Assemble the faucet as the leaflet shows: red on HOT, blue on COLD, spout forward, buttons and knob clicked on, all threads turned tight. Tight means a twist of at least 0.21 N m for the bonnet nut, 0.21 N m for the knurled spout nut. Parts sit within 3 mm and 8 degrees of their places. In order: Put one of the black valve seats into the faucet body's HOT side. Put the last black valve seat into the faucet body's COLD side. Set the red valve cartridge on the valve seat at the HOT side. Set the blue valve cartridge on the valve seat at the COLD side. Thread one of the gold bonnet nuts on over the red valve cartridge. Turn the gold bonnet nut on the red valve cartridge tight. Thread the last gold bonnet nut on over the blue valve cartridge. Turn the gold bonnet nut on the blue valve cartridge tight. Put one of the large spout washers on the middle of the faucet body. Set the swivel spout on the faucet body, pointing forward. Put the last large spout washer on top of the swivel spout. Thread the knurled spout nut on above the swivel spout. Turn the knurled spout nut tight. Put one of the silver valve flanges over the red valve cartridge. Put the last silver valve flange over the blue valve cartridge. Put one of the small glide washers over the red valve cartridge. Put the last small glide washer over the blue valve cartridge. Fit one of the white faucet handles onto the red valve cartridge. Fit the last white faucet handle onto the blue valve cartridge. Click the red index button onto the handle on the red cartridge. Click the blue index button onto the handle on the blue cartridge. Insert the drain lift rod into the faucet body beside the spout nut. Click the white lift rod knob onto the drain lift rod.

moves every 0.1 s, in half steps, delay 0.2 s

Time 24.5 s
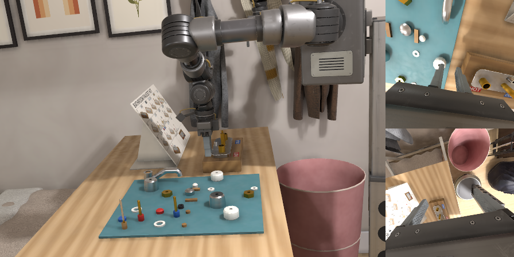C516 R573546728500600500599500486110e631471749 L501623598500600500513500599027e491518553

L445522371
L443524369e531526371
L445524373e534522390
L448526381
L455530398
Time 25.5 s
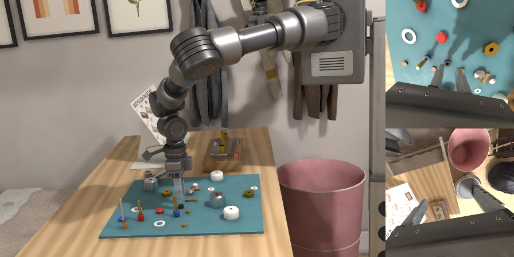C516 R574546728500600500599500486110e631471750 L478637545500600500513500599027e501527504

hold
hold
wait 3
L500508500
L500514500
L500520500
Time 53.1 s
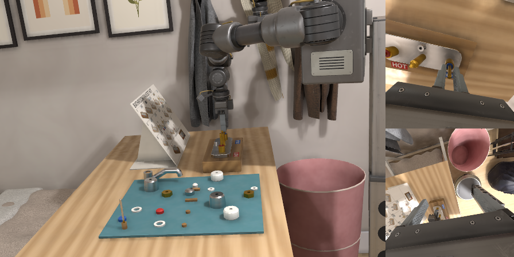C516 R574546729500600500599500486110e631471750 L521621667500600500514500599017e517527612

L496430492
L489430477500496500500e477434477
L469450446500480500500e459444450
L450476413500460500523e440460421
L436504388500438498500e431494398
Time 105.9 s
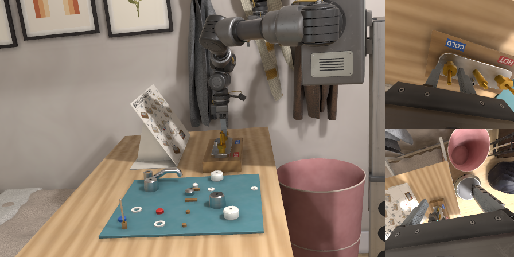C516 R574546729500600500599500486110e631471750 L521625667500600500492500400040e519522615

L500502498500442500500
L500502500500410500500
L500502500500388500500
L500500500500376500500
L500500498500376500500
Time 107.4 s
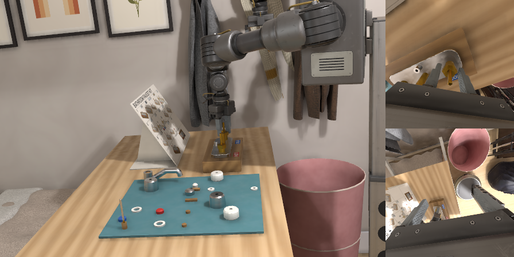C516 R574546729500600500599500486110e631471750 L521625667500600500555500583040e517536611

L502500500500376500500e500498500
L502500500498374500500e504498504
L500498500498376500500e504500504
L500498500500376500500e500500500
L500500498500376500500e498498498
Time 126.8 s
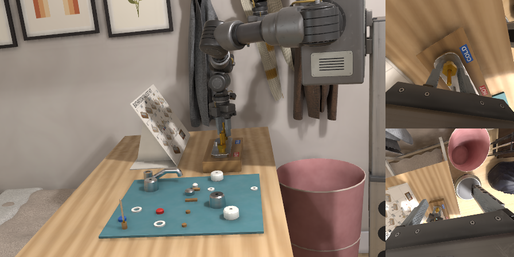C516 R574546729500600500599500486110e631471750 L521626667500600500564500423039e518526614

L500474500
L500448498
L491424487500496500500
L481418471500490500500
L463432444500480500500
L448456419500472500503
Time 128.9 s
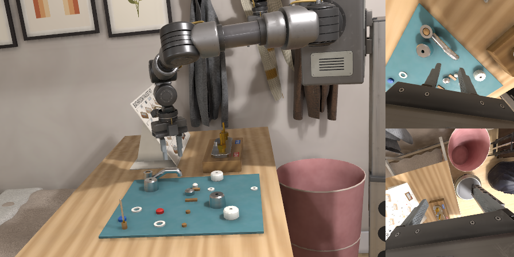C516 R574546729500600500599500486110e631471750 L469621586501600500589499546042e491524535

L428524386500454500500e508514456
L430528390500460500500e508518470
L437534401500468502500
L450542419498482502500
L463544442
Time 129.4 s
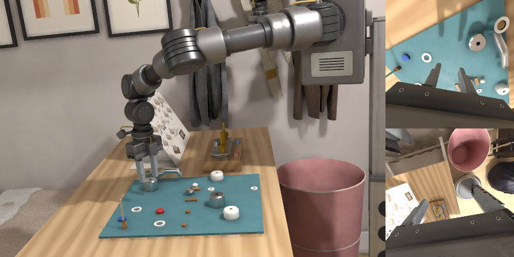C516 R574546729500600500599500486110e631471750 L453626561501600501566499575042e493527526

L478542467
L487534485
L496520496
hold
hold
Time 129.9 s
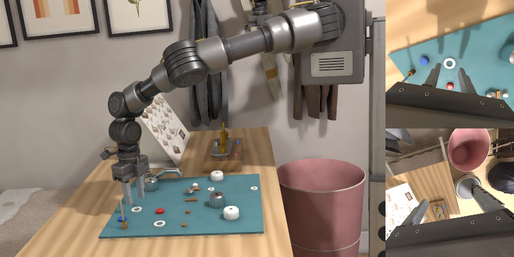C516 R573546729500600500599500486110e631471750 L444636547500600500560500580042e493535528

hold
hold
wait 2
L500510500
L500520502
L500526502
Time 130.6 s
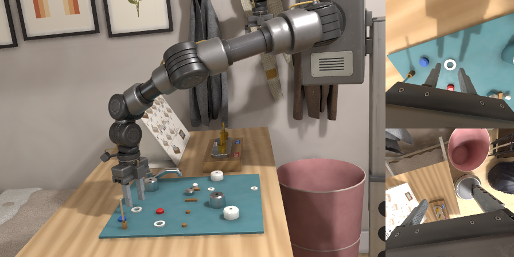C516 R573546729500600500599500486110e631471750 L444637547500600500560500580042e493536529

L498524502
L500520498
L500512500
hold
hold
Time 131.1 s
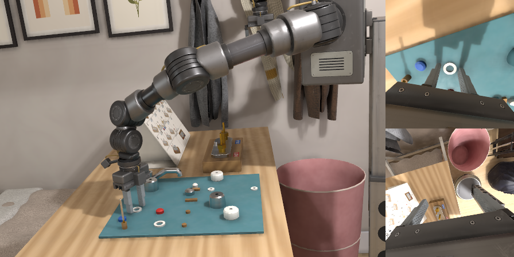C516 R573546729500600500599500486110e631471750 L444643548500600500560500580042e494540532

hold
L500500500502500500481
hold
hold
hold
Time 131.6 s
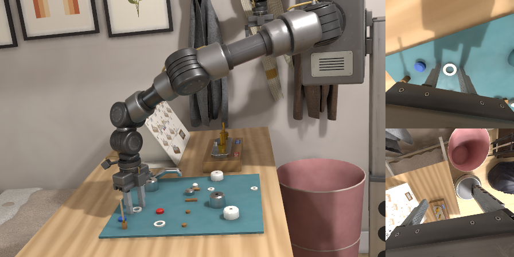C516 R574546729500600500599500486110e631471750 L444643548500600500560500580038e494540532

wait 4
L502476502
L506452508
L516434533500496500500
L535436562500494498500
L549444593498490498500
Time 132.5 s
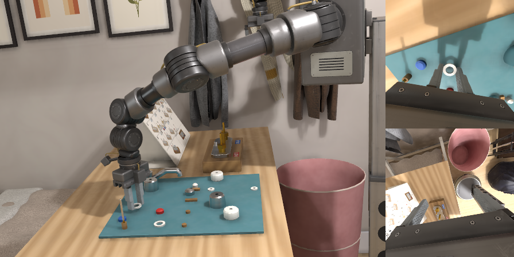C516 R573546729500600500599499486110e631471750 L444639548499600501560500580031e494536529

L556458609498488500500
L560470619500486500500
L562474619500484498500
L564476619500482498500
L566476620500480498500e492494572
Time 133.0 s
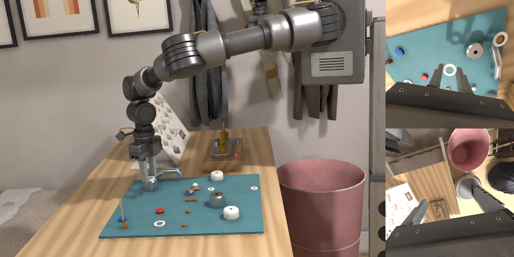C516 R574546729500600500599500486110e631471750 L456626571499600500553501585031e492529530

L570476616500480500500e494494574
L572476614500480500500e498484578
L580476610500480500500e502480578
L585474607502480498500e501472588
L589476601500482498500e509466591
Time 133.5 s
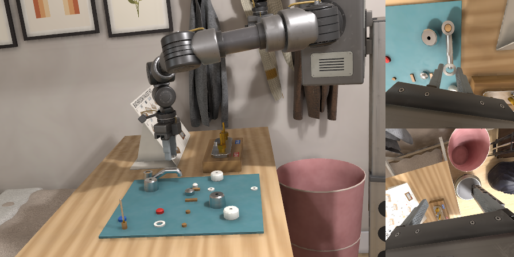C516 R573546729500600500599500486110e631471749 L474620603500600500536500593031e491526552

L591474597500482500500e513464595
L597474595500482500500e519472595
L597476593500484500500e525472595
L593478591500486498500e531474596
L588484585500488498500e535488590
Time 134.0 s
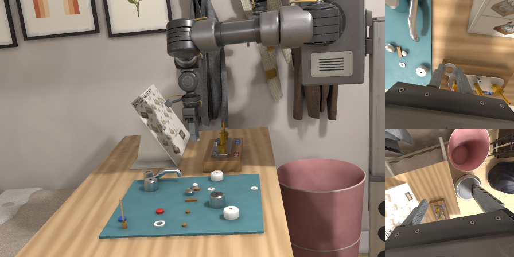C516 R573546729501600500599499486110e631471750 L495614625500600500522500598031e493520570

L574490574e532496576
L561502559e531506564
L540512538e520512543
L525516523e515514527
L509514511e505516512
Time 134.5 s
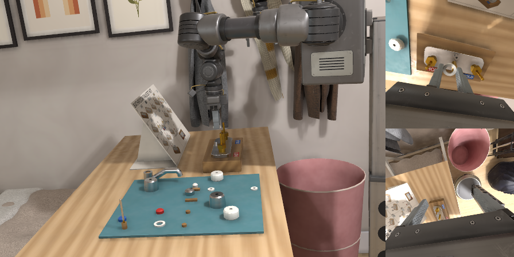C516 R574546729500600500599500486110e631471750 L515611645500600500514500599031e502517591

Le500508504
L500500500
L500498498
hold
hold
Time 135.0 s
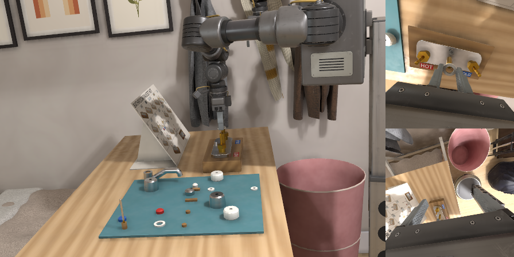C516 R573546729500600500599500486110e631471749 L518614648501600500514500599031e504520595

hold
L500502500
L500506498
L500510498
L500512498
L500512500
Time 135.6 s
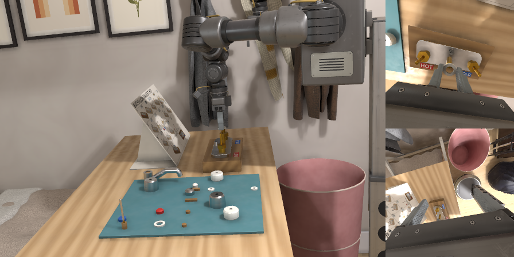C516 R574546729500600500599500486110e631471749 L518614648501600500514500599031e503520595

L500512500
L500512500
L502512500
L502514500
L500512500
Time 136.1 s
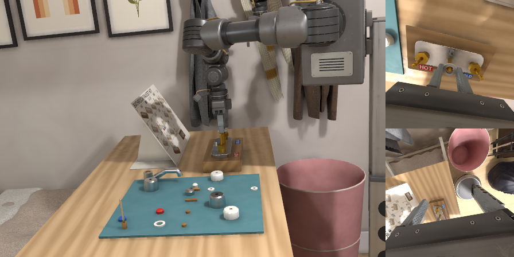C516 R574546729500600500599500486110e631471749 L518617648501600500514500599031e504522595

L500512500
L500512500
L500514498
L500512498
L500512500
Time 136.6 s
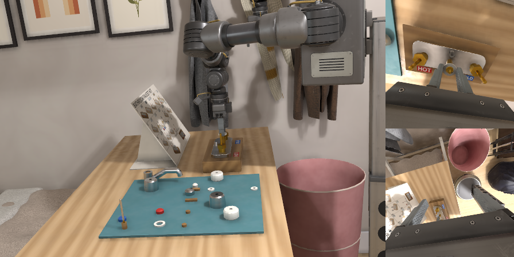C516 R574546729500600500599500486110e631471749 L518620648500600500514500599031e504524596

L500512500
L500512500
L500512500
L500512500
L500512498
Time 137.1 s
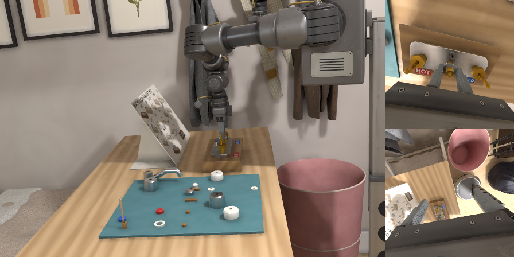C516 R574546729500600500599500486110e631471749 L518624648501600500514500599031e504527596

L500512498
L500512500
L500512500
L500512500500500502500
L500512500
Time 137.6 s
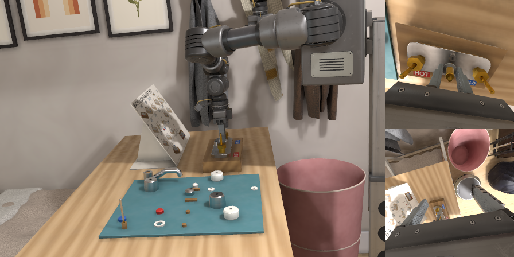C516 R574546729500600500599500486110e631471749 L518626648501600500514500599031e505529596

L500512500
L500512498
L500512498
L500510500
L500506500
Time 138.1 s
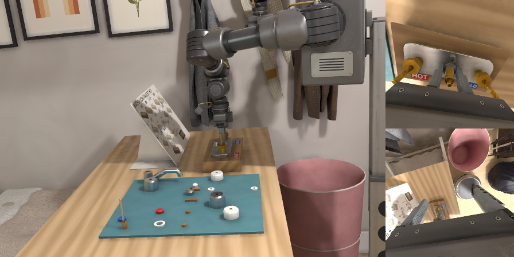C516 R574546729500600500599500486110e631471749 L518629648500600500514500599031e505531597

hold
hold
L500502500500500500510
hold
hold
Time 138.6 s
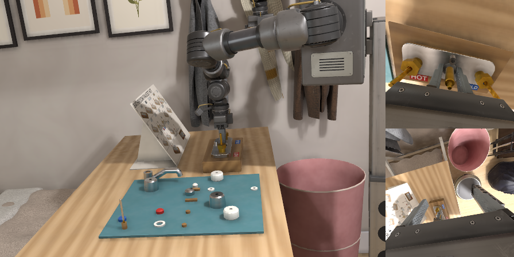C516 R574546729500600500599500486110e631471749 L518631648500600500514500599031e506532597

hold
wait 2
L500476500
L498450498
L488420497
L474412493500502500497
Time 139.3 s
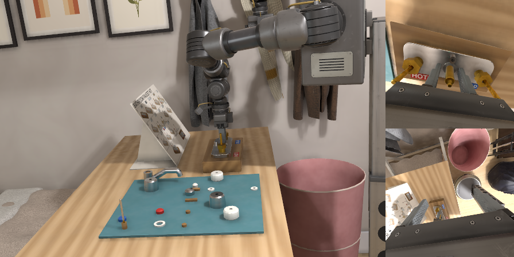C516 R573546729500600500599500486110e631471749 L518626648500600500514500599041e505529596

L449424487500506500500e481434475
L425452480500508500500
L399484469500510500500
L386508458500510500500
L381520442500512502500
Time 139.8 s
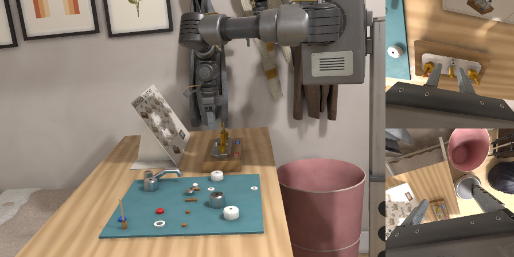C516 R574546729500600500599500486110e631471750 L504611645499600500519500598038e500516589

L386522428500512502500
L392522416500512502500
L397520410500512502500
L403520409500514502500
L403522407500512504500
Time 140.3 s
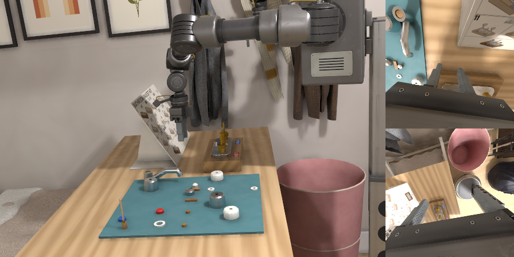C516 R573546729500600500599500486110e631471750 L478616629499600500528500596038e496518578

L409524411500510502500
L414526417500508502500
L430526430500506502500
L445528445
L464528464
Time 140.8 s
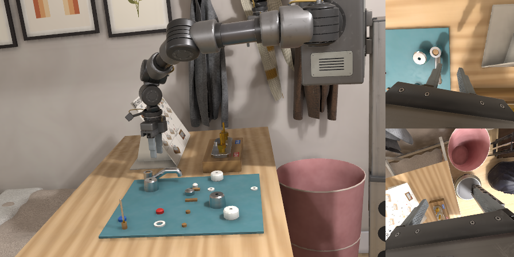C516 R573546729500600500599500486110e631471750 L455622607498600500537501593038e492521566

L479526481
L490514491
hold
L500500500
hold
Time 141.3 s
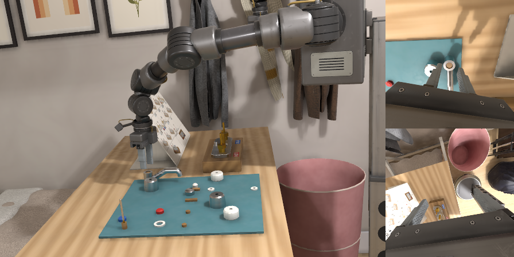C516 R573546729500600500599500486110e631471750 L448628600497600500538501593038e492527565

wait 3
L500516500500496500500
L500530498500492500500
L502540496500490500500
L500540498502492500500
L500538500
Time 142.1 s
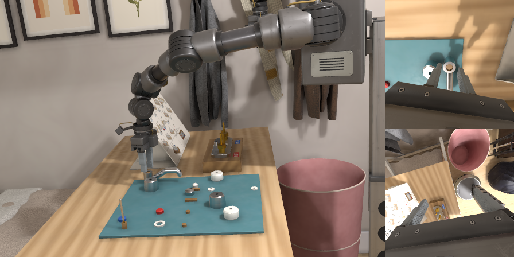C516 R574546729500600500599500486110e631471750 L448632600497600500534501594038e493531566

L500532500500498500500e509536511
L500522500e510530509
L500516498e506522506
L500508498
hold
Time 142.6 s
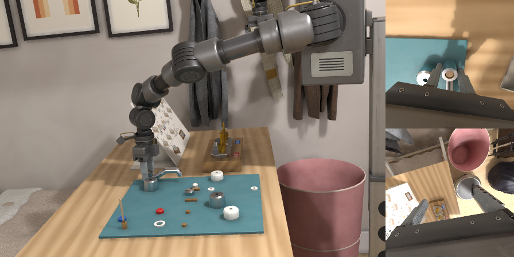C516 R573546729500600500599500486110e631471750 L448639600497600500531500595038e495538568

hold
hold
L500500500500500500484
hold
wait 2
L500500500
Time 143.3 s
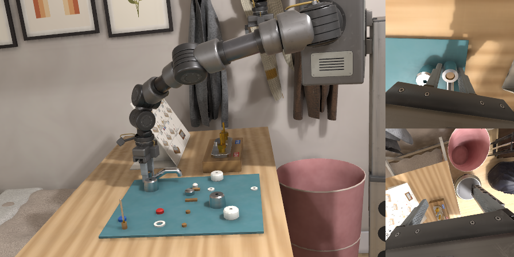C516 R574546729500600500599500486110e631471750 L448640600497600500531501595032e495539569

hold
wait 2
L502474500
L502448500
L504418500
L514406505
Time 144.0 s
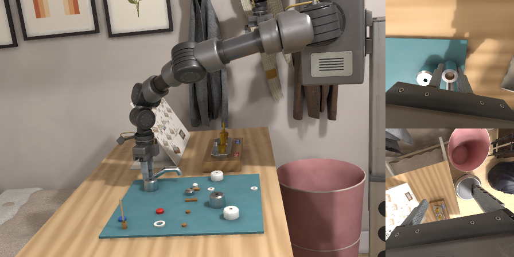C516 R573546729501600500599499486110e631471750 L448636600497600500531501595031e494535566

L537408522
L566422543
L589444563
L602456571500498496500
L612468578
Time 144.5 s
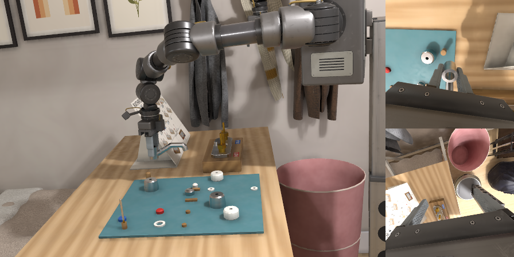C516 R573546728500600500599500486110e631471750 L457617606496600501531501595031e491522560

L612472576498498496500
L612474578e511478559
L612472578500498498500e517470565
L612472578500498496500e520470569
L614476576e526472575
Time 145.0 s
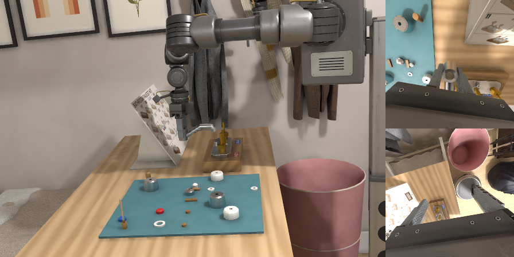C516 R573546729501600500599499486110e631471750 L487608627498600500530500595031e494515571

L608478576e534470584
L602488571500498498500e538482584
L587504559
L568516546
L541526526
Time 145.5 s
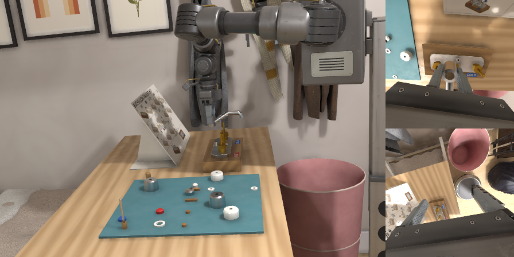C516 R574546729500600500599500486110e631471750 L511605643499600500528500596031e500510587

L519528513
L504520502
hold
hold
hold
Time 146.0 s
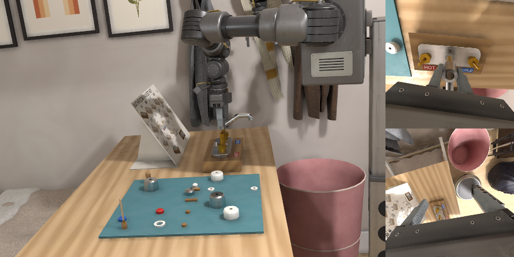C516 R573546729500600500599500486110e631471750 L518610648499600500528500596031e504515595

L502498500
hold
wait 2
L500500498500500498500
L500506500
L500510500
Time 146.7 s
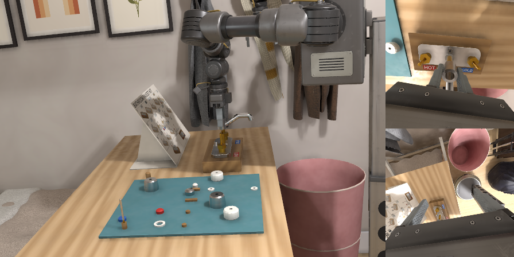C516 R573546729500600500599500486110e631471750 L518610648499600500528500596031e504515595

L500512500
L500510500
L500510500
L500510498
L500512498
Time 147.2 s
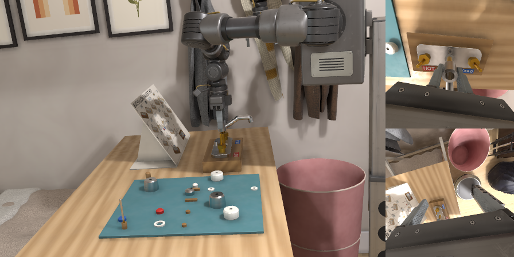C516 R573546729500600500599500486110e631471750 L518613648500600500528500596031e504517595

L500512500
L500512500
L502510500
L500512500
L500512500
